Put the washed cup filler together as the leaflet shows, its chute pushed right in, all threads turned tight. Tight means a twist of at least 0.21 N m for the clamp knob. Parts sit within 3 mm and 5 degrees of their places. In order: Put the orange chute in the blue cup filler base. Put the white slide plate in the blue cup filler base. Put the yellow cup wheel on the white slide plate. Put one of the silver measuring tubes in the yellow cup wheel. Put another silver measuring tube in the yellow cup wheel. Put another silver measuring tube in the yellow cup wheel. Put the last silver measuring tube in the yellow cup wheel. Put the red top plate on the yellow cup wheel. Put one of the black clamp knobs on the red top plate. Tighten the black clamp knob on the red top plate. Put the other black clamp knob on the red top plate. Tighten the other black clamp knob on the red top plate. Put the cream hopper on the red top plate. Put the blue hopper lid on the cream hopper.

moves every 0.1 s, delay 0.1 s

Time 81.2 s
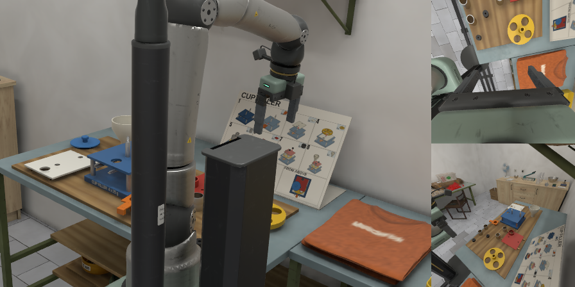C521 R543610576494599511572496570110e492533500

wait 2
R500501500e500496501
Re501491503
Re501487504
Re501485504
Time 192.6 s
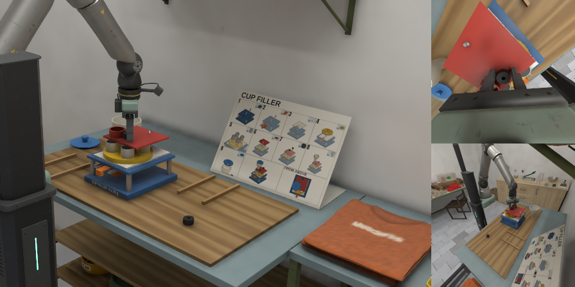C521 R445657667501600499513499401028e402531623

R499500497501553500500
R499500498500555500500
R498500498500555500500
R498500498500554500500
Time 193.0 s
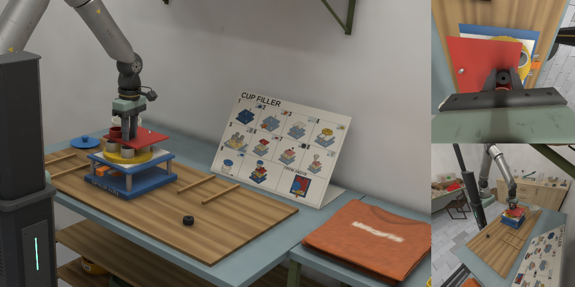C521 R445657666500600499442500419028e398531627

R498500499500554500500
R498500499500546500510
R500500500500508500508
R501500501500467500500
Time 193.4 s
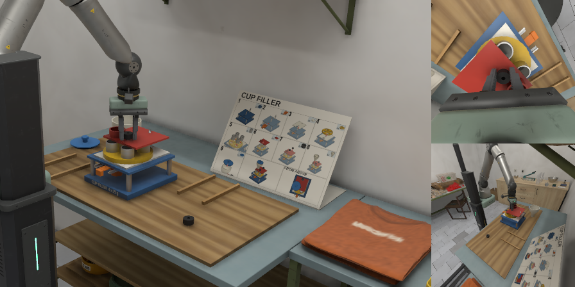C521 R444657666500600500401500484038e393531632

R502500501500449500500
R502500501500445500500
R502500502500445500500
R502500503500446500500
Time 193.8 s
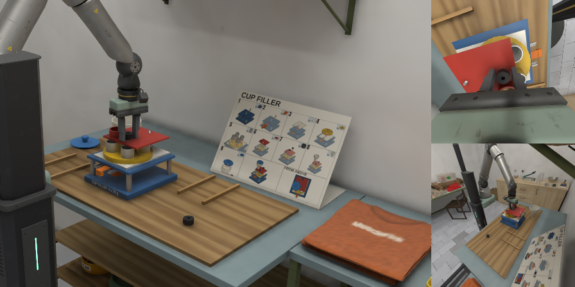C521 R444657666500600499432499427036e397531628

R501500503500446500500
R500500502501450500500
R500500501501469500500
R500500500500494500464
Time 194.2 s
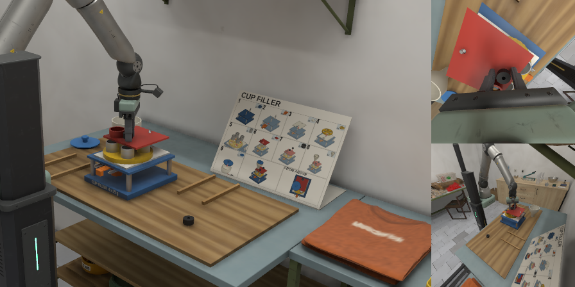C521 R445657667501600500506500400036e402531624

R500500499500522500500
R500500498500544500500
R499500497500553500500
R499500498500555500500
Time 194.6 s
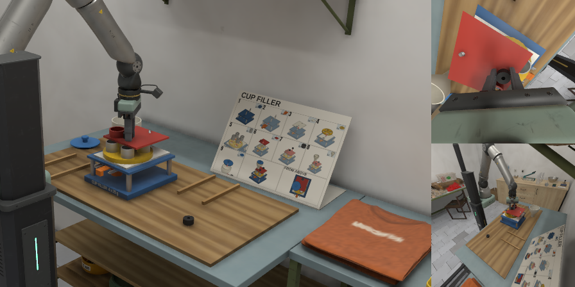C521 R445657667500600500481500402028e400531625

R498500498500554500500
R498500498500554500500
R498500499500554500500
R498500499500550500500
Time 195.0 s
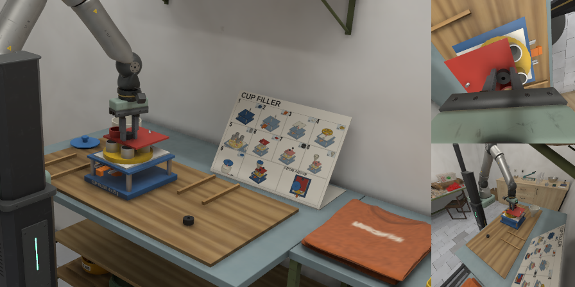C521 R444657666500600500414500449028e395531630

R499500500500531500500
hold
R500500500500501500500
hold
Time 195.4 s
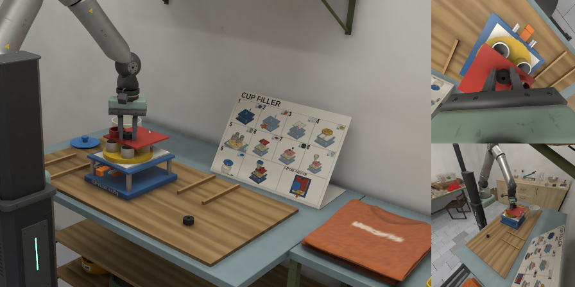C521 R443657666500600500400500495028e392531633

R500500500500496500510
R501500500500477500508
R502500501500456500500
R503500501500448500500
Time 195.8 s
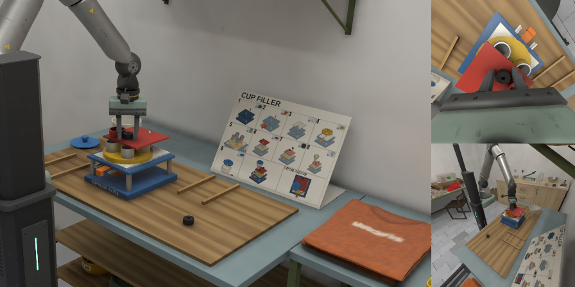C521 R443657666500600500402500480037e393531632

R502500501500446500500
R502500502500446500500
R502500503500446500500
R501500503500446500500
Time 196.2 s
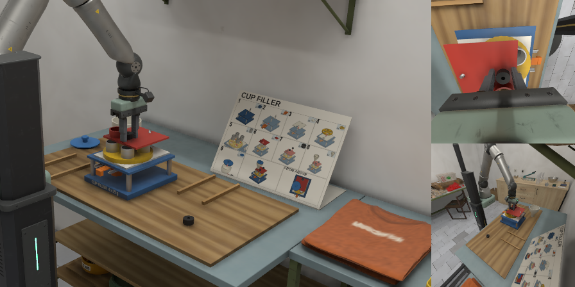C521 R445657666500600499448499414036e398531627

R500500502500450500500
R500500501500469500500
R500500500500493500464
R500500499500522500500
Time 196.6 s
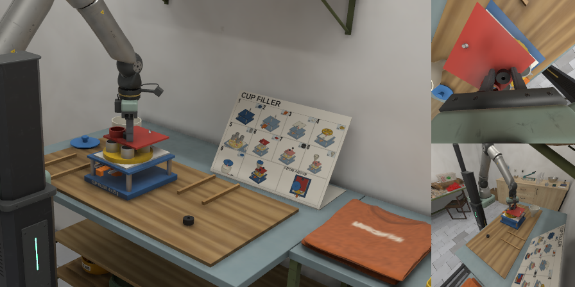C521 R445657667501600499514499401036e402532623

R499500498501545500500
R499500497500553500500
R498500498500554500500
R498500498500554500500
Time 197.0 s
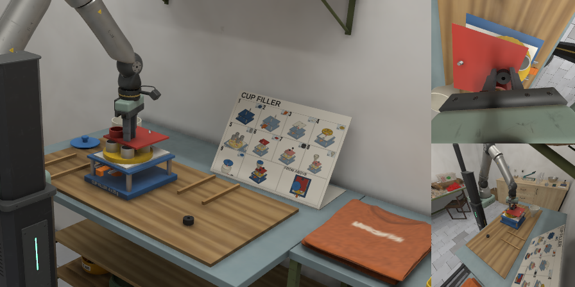C521 R445657666500600499460499408028e399531627

R498500498500554500500
R498500499500554500500
R498500500500546500510
R500500500500508500508
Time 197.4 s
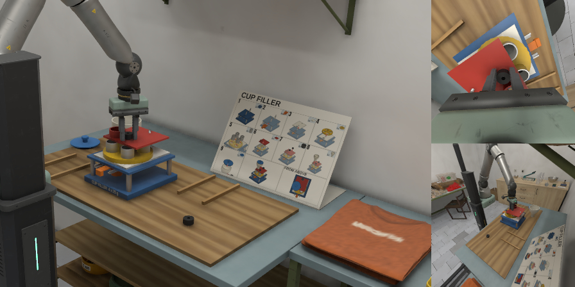C521 R444657666500600500405500468028e394531631

R501500501500467500500
R502500501500449500500
R502500501500445500500
R502500502500446500500
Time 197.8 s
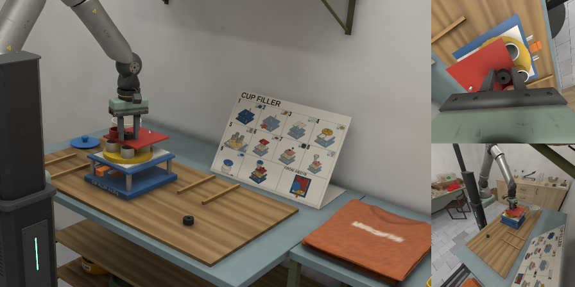C521 R444657666500600499418500443036e396531630

R502500502500446500500
R501500503500446500500
R500500503500449500500
R500500501500469500500
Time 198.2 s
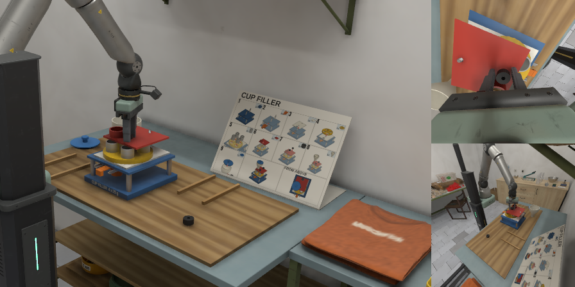C521 R445657667500600499487499401036e400531625

R500500500501494500464
R500500499501522500500
R500500498500544500500
R499500497500553500500
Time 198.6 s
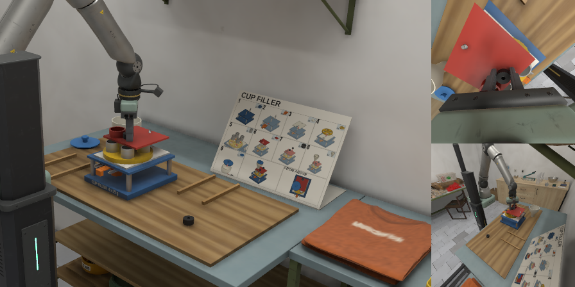C521 R445657667501600500500500400028e401531624

R499500498500555500500
R498500498500554500500
R498500498500554500500
R498500499500554500500
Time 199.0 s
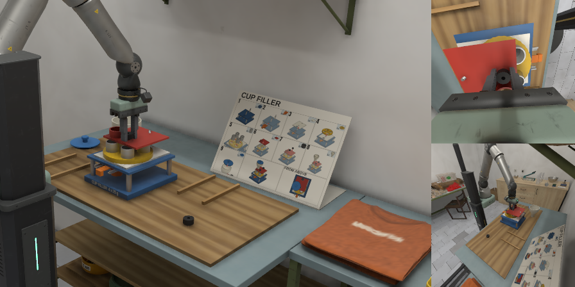C521 R444657666500600500426500433028e396531629

R498500499500546500510
R500500500500507500508
R501500500500467500500
R503500500500449500500
